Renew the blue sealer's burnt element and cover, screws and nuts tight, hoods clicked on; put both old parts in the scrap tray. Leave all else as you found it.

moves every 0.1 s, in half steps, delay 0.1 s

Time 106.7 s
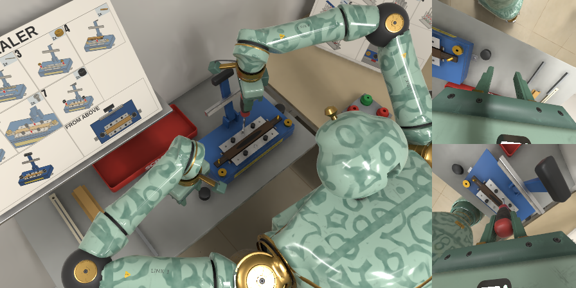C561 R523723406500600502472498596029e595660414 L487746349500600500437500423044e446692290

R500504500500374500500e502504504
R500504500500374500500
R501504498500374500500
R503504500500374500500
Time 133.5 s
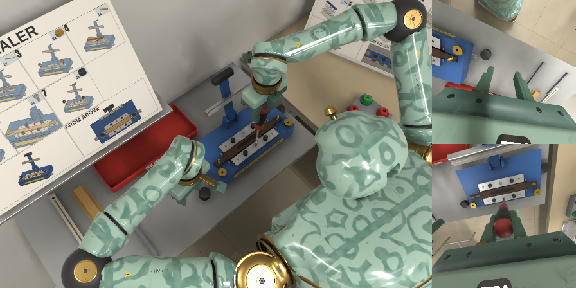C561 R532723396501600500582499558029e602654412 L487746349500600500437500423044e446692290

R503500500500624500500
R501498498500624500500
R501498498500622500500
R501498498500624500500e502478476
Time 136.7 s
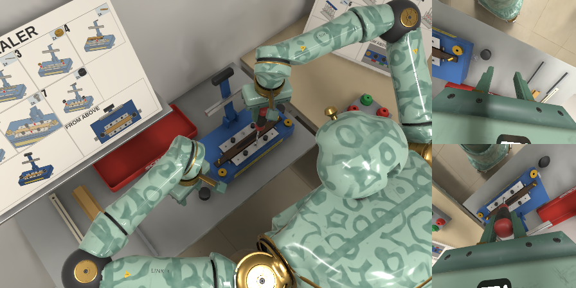C561 R533723395499600502407500464029e602661417 L487746349500600500437500423044e446692290

R503504500
hold
hold
R500500500
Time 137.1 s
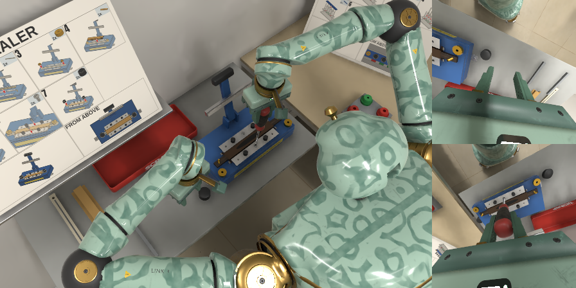C561 R533723395498600502413500451029e602661418 L488746349500600500437500423044e446692290

R500496500501508498500e498492493
R500496500500550500500e496488489
R500496500500594500500
R500496500500618500500
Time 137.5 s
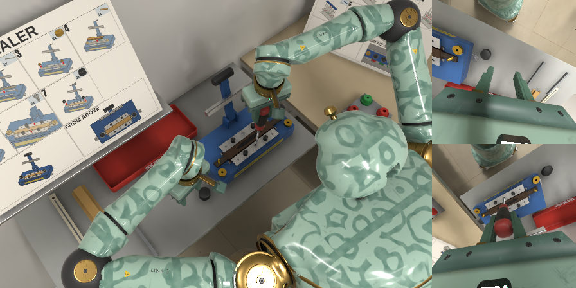C561 R533723395499600502407500464029e602660417 L487746349500600500437500423044e446692290

R498498499502624501500
R498500499502624501500
R500498500500624500500
R502498501500624500500
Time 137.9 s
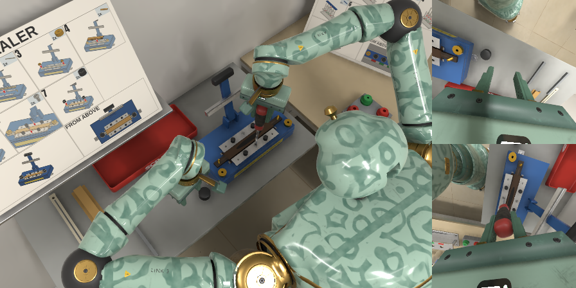C561 R532723395500600502413499549029e601658415 L487746349500600500437500423044e446692290

R500498500500624500500
R500498500500624500500e500488490
R500498500502622501500
R502500501502624501500
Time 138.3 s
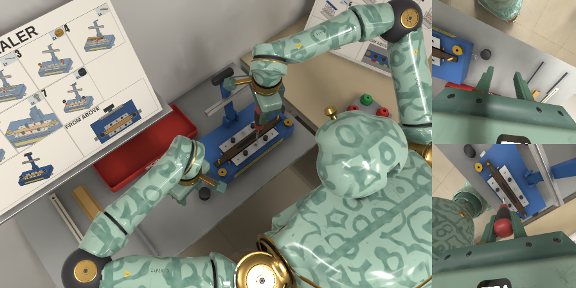C561 R532722396501600501484500599029e601657414 L487746349500600500437500423044e446692290

R502500501500624500500
R502498501500624500500
R501498498500624500500e503486487
R501498498500624500500
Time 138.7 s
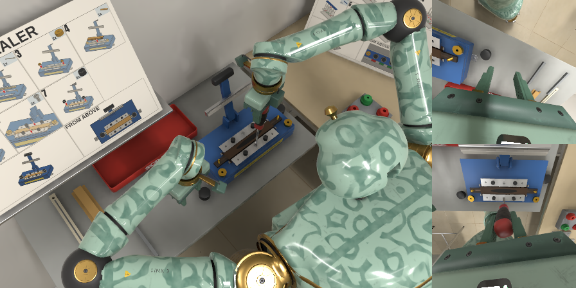C561 R532722396501600500567500574029e602655413 L487746349500600500437500423044e446692290

R503498500500624500500
R503498500500624500500
R503500500500622500500
R501500498500624500500e501478477
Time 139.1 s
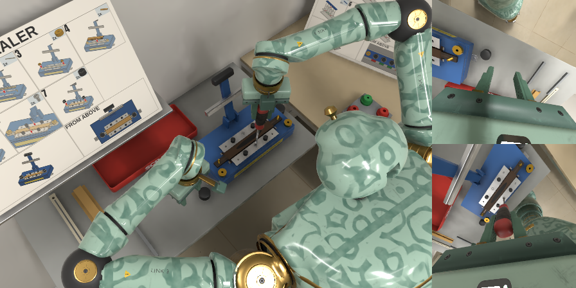C561 R533722396499600499600500494029e603652410 L487746349500600500437500423044e446692290

R503498500500624500500
R501498498500624500500e502490488
R501500498500616500500
R501504498500574500500
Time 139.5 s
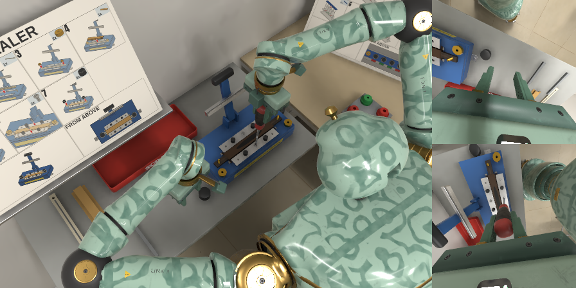C561 R533722396498600500558501418029e603649406 L487746349500600500437500423044e446692290

R501506498500520500500
R500506500500454500500
R499506502500404500500
R500504503500380500500
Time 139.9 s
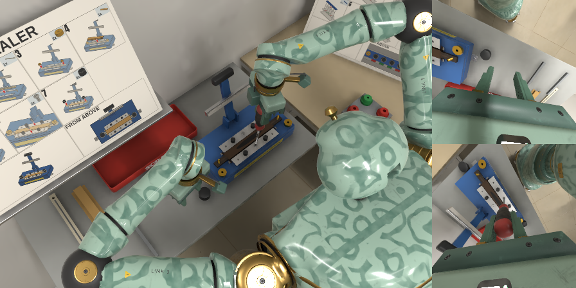C561 R533723396499600500541501409029e603648406 L487746348500600500437500423044e446692290

R502504501499374502500
R500504500500374500500
R500504500500374500500
R500504500500374500500
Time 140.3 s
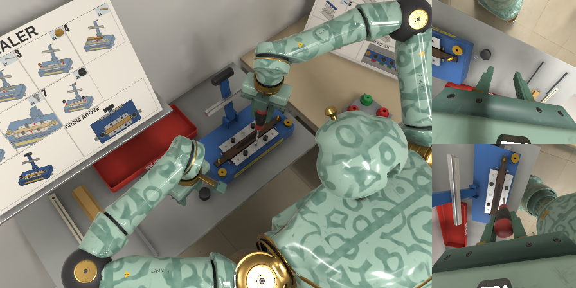C561 R533723396499600500596500472029e603653410 L487746349500600500437500423044e446692290

R500504500500374500500
R500504500500374500500
R500504500498374499500e498510509
R500504500498374499500
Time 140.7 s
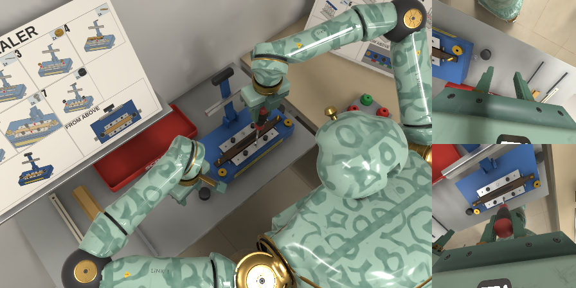C561 R532723396501600500582500558029e602656413 L487746349500600500437500423044e446692290

R501504498500372500500
R501504498500372500500
R501504498500374500500
R501504498500374500500
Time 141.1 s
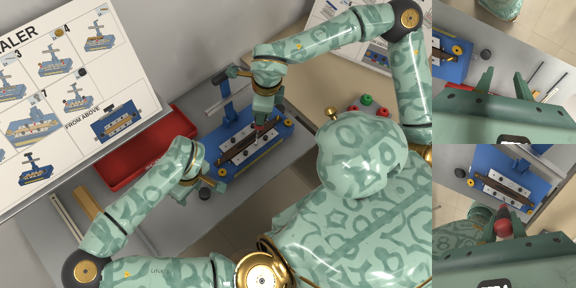C561 R532723396501600501505499600029e601658415 L487746349500600500437500423044e446692290

R501504498500374500500e499506504
R503504500498374499500
R503504500498374499500
R503504500500374500500
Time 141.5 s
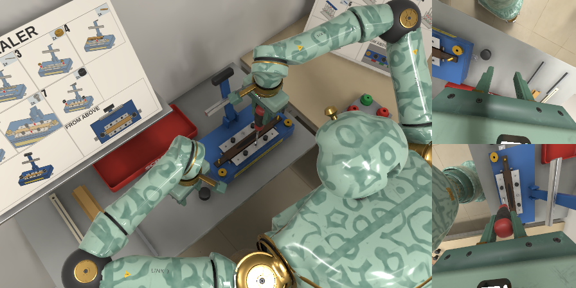C561 R532723395500600502425499567029e601659416 L487746349500600500437500423044e446692290

R503504500500374500500
R503504500500372500500
R502504501500382500500e502504504
R500504500500424500500
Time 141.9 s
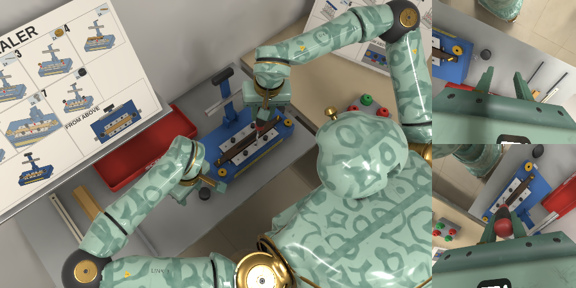C561 R533723395499600502401499483029e602661417 L487746349500600500437500423044e446692290

R500504500500468500500
hold
hold
R500500500
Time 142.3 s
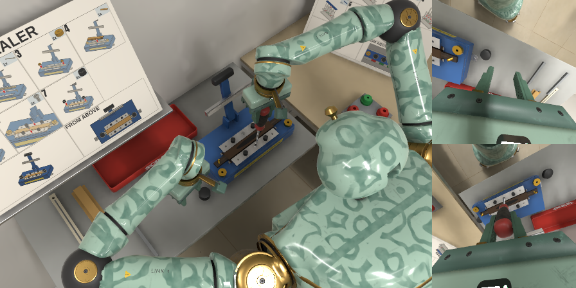C561 R533723395499600502413500451029e602661417 L487746349500600500437500423044e446692290

R502496501500508500500
R500494500500550500500
R500496500500594500500
R501498498503618500500
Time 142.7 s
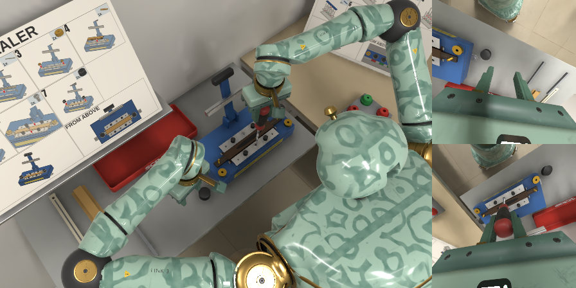C561 R533722395499600501407500464029e602660417 L487746349500600500437500423044e446692290

R500498500502622501500
R500498500500624500500
R500500500500624500500e498490490
R500500500500624500500
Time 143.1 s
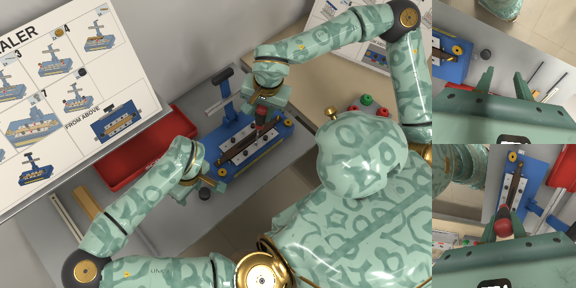C561 R533722395500600502413499549029e601659416 L487746349500600500437500423044e446692290

R500498500502624501500
R500498500500624500500
R500498500500624500500
R500498500500624500500
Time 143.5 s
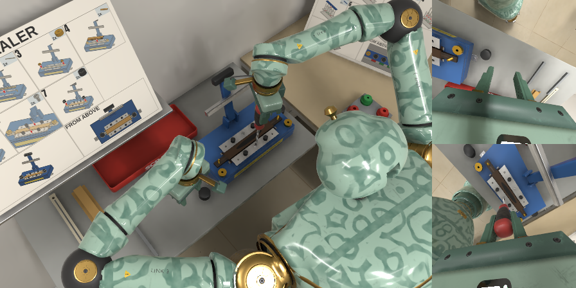C561 R532722396501600501484499599029e601658415 L487746349500600500437500423044e446692290

R502500501500622500500e502486488
R502500501500622500500
R503498500500624500500
R501498498501624498500
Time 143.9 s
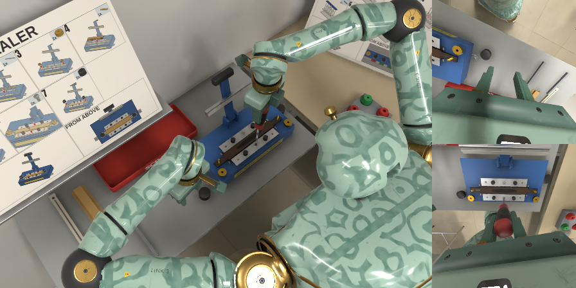C561 R532722396501600499567500575029e602656413 L487746349500600500437500423044e446692290

R503498500501624498500
R501498498500624500500
R503498500502624501500
R503500500500624500500
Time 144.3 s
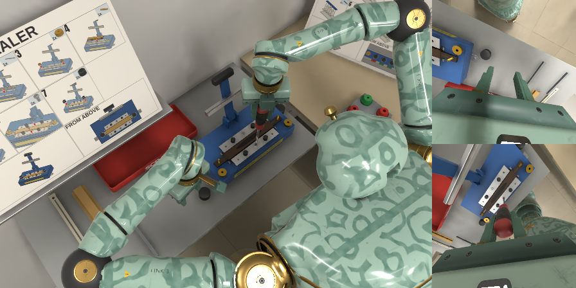C561 R533722396500600499600500494029e603653411 L487746349500600500437500423044e446692290

R501500498500624500500
R501498498500624500500
R501498498500616500500e500478474
R501504498500574500500
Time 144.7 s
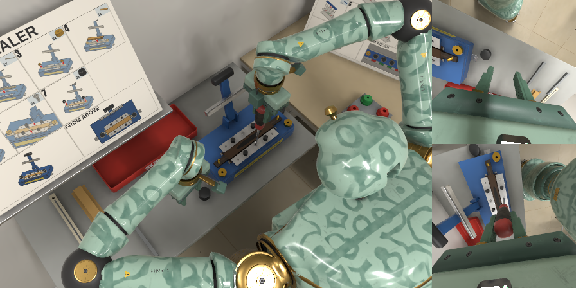C561 R533722396498600500557501418029e603650408 L487746349500600500437500423044e446692290

R501508498500520500500
R500506500500454500500
R500504500500404500500
R499504502500380500500
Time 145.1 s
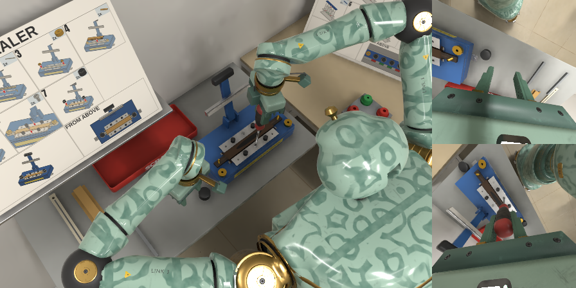C561 R533723396498600500541501409029e603649406 L487746348500600500437500423044e446692290

R500504500500374500500
R500504500499374502500
R500504500499374502500
R500504500498374499500e497514513
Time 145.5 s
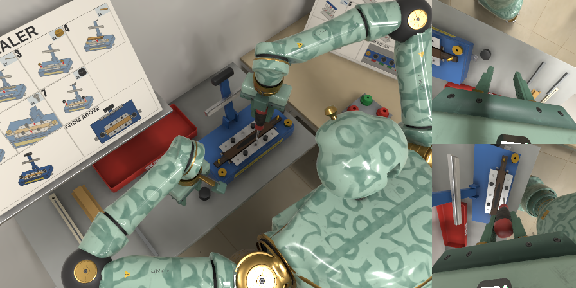C561 R533723396500600500596500472029e603653411 L487746349500600500437500423044e446692290

R500504500498374499500
R500504500500372500500
R501504498500374500500
R501504498498374499500
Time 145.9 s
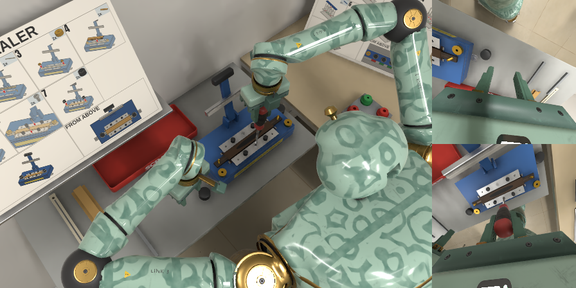C561 R532723396501600500581499558029e602656413 L487746349500600500437500423044e446692290

R500504500498374499500
R501504498498374499500e498508506
R501504498500374500500
R503504500500374500500
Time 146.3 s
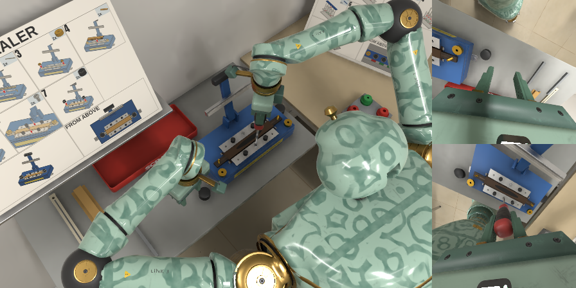C561 R532723396501600501506499600029e601658414 L487746349500600500437500423044e446692290

R503504500498372499500
R503504500498374499500
R503504500500374500500
R503504500500374500500e502504504
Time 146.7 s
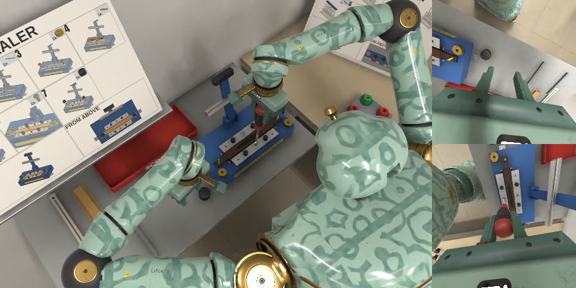C561 R532723395501600502425499566029e601659416 L487746349500600500437500423044e446692290

R503504500500374500500
R503504500501374498500
R502502501501382498500
R502502501500424497500
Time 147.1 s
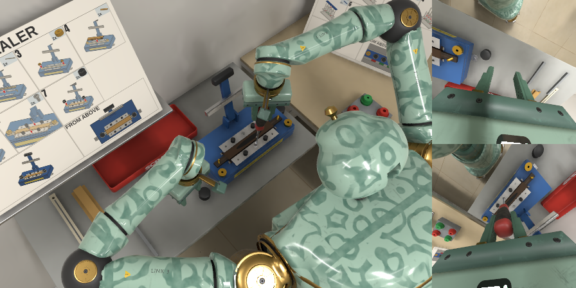C561 R533723395499600502401499483029e602660417 L487746349500600500437500423044e446692290

R502502501500468500500
R501502498500492500500
hold
R500500500 L502500501
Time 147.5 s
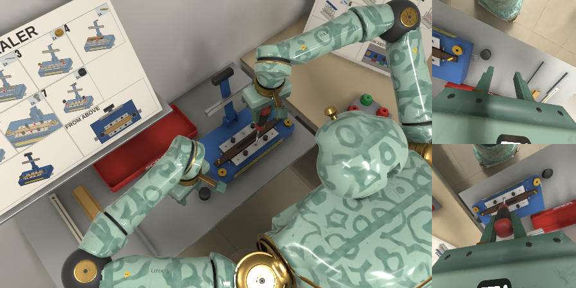C561 R533723395499600502413500451029e602661418 L487746349500600500437500423044e446692290

R503488503500502500500 L510502516500502500500
R507472504500506500500 L523504535
R521464512500514500500 L538508557500506500500
R536468522500520500500 L550510575500506500540
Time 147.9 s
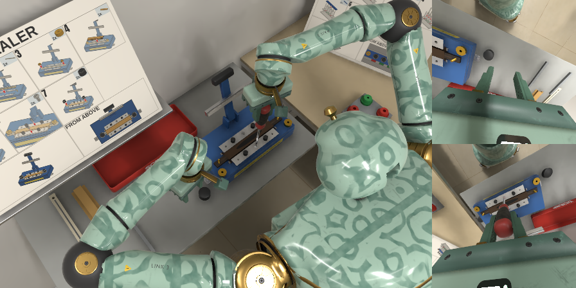C561 R533720396499600502412500453029e603660417 L489747352500600500436500423044e446692295

R559478538500526500500 L556512583500508500540
R576484552498530499500 L558512587500508500540
R589490558498532499500e596502512 L558512587500508500520
R594492559498532499500 L558512587501508498500
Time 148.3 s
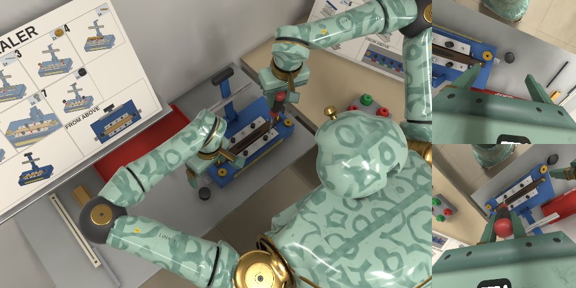C561 R544715403499600502405499470029e616659419 L500750369500600498432499427099e451691317

R595490560500532500500 L558512587503508500500
R594488562501532498500 L558512587503508500500
R594488562500532497500 L558512587503508500500
R592488561500532497500 L555512584501508498500
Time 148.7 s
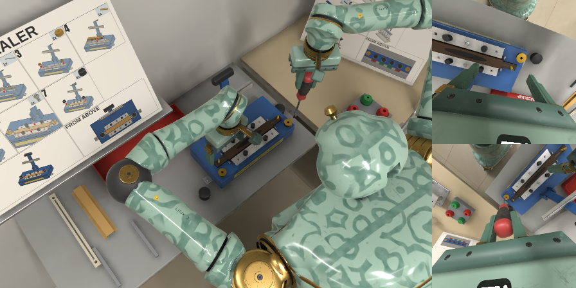C561 R564713416499600501400499493029e637661420 L512752387500600498428499431104e461691337

R592486561501532498500e582542498 L547510575501506498500
R591486559501532498500e575552500 L540508562503506500500
R582490555500530497500e557548500 L527506540
R567492545500524497500 L513504521502502501500
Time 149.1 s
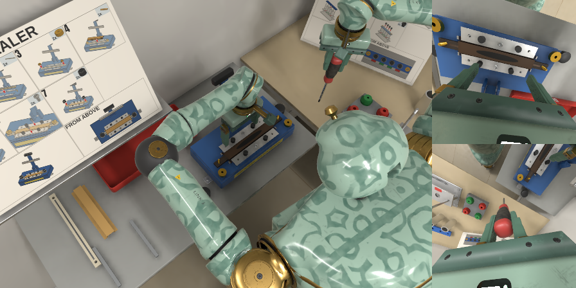C561 R583711429499600501401499516029e655670419 L522755403500600499425499434104e474693350

R541492529501516498500
R521494515501508498500
L498498499
hold
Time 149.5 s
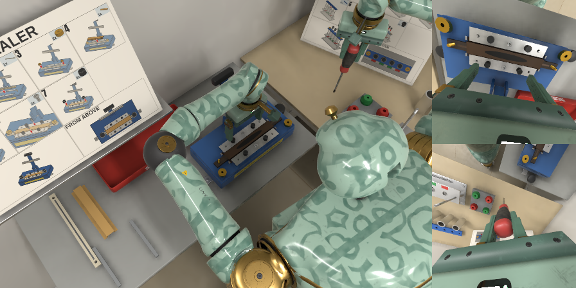C561 R593710436500600500404500529029e661674418 L524755405500600499424499435104e476693352

hold
hold
L500514500501500498500
L500528500
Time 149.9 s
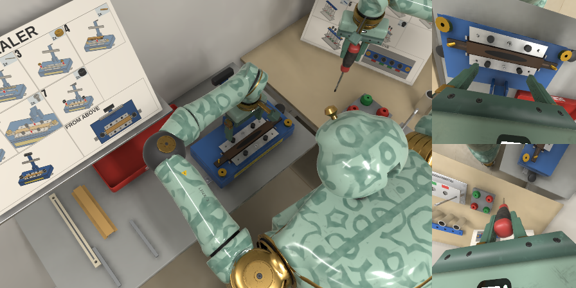C561 R594710436500600501404500529029e661674418 L524755406500600499424499435104e476693352

L500534500
L500532500
L501522498
L501512498
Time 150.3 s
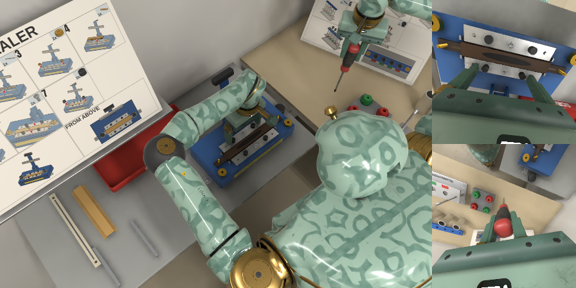C561 R594710436500600500404500529029e661674418 L524762406500600500424500435104e476697353

hold
hold
L500498500500500500460
L500498500500500500460
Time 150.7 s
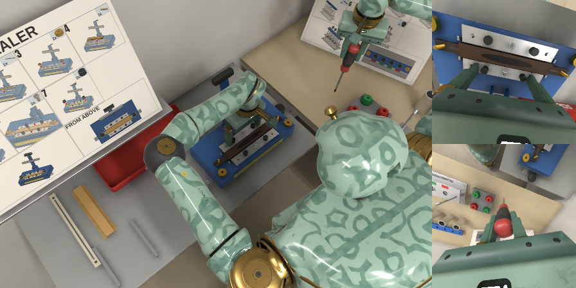C561 R594710436500600501404500529029e661674418 L524763406500600500424500435104e476698353

L501498498500500500460
L500498497500500500490
L500498497500500500490
L500496500500500500490
L500492500
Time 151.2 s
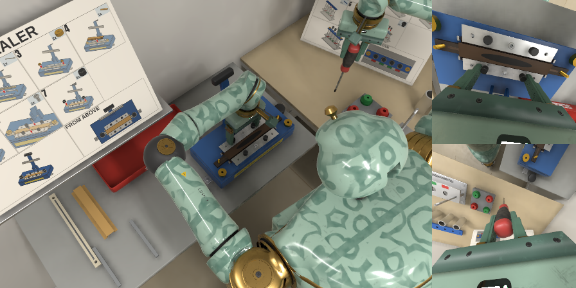C561 R594710436500600500404500529029e661674418 L524763406500600499424500435092e476698353

hold
hold
L501498498
hold
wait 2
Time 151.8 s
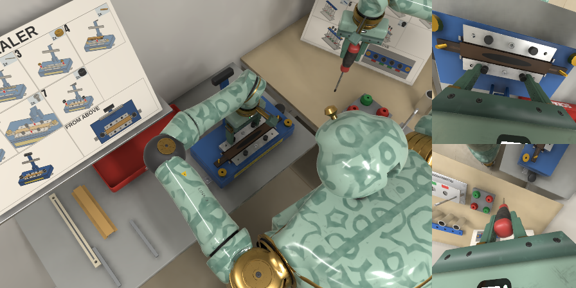C561 R594710436500600500404500529029e661674418 L524762406500600499424500435092e476698353

L500482497
L502466494498500499500
L507460485497500497500
L513468472497500495500
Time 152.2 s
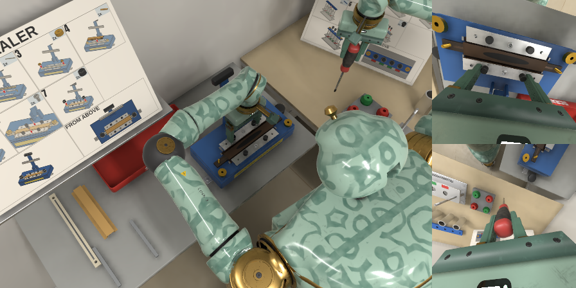C561 R594710436500600500404500529029e661674418 L524758405501600499424500435092e476696352

L525478454494500492500
R501498498500502500500 L538486438490500490500
R501498498 L547494437487500487500
L549502444486500486500
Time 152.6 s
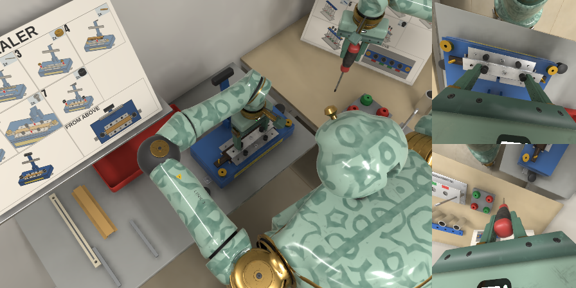C561 R594710436500600500404500529029e661674418 L530754395507600494424501435092e474694350

L542514459486500486500
L534530471486500489500
L526550485493500496500
L518564494501500506500
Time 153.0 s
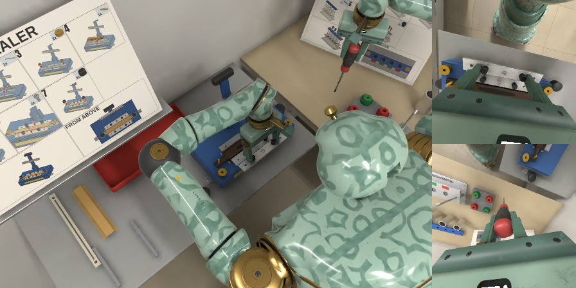C561 R594710436500600500404500530029e661674418 L538758387515598484424502435092e473699351

L508568499516500516500
L503562503526500522500e514520511
L500550503523502519500
L502536501514500511500
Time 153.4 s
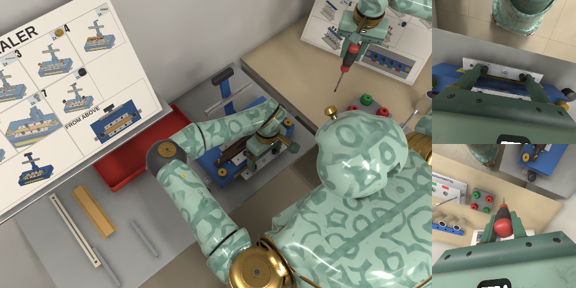C561 R594710436500600500404500530029e661674418 L540772387504600496424500435092e476705354

L500526500
L500518500502500501500
hold
L501502498500500500511
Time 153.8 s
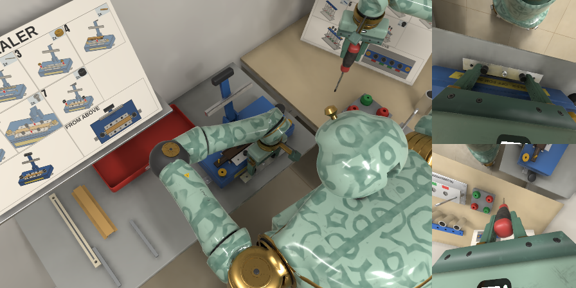C561 R594710436500600500404500530029e661674418 L540777388500600499424500435092e478707355

hold
hold
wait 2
L498498499
hold
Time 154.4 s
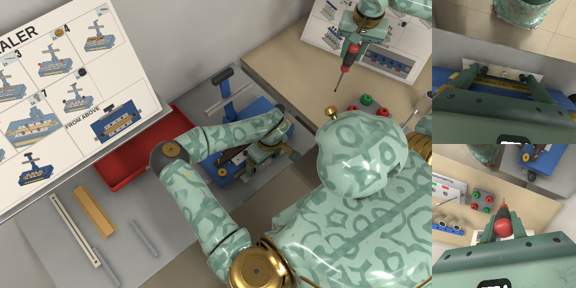C561 R594710436500600500404500530029e661674418 L540778388501600499424500435103e478708355

hold
hold
L501482498
L501462498
L503440497497502497500
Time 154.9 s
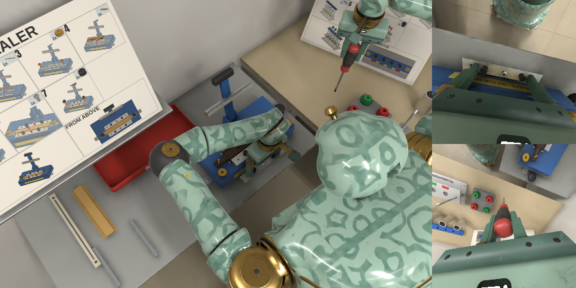C561 R594710436500600500404500530029e661674418 L540776388501600499424500435103e477707354

L501428496495502496500
L495428503
L487438513502500501500
L478452523
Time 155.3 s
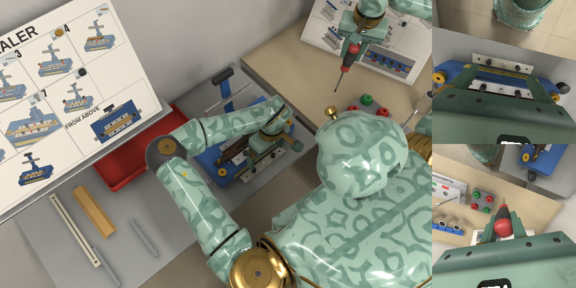C561 R594710436500600500404500530029e661674418 L540763388502600498424500435103e476698353

L473466530502500504500
L473480530
L479492522
L488498511
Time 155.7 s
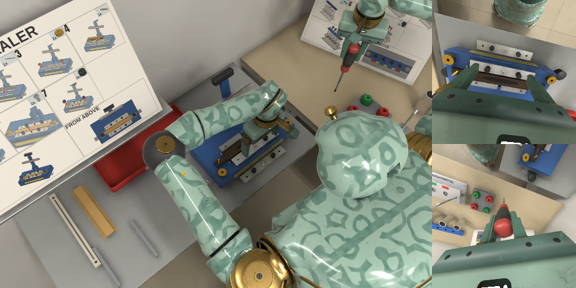C561 R594710436500600500404500530029e661674418 L535755393500600499424500436103e476693352

hold
hold
hold
L500514500502498501500
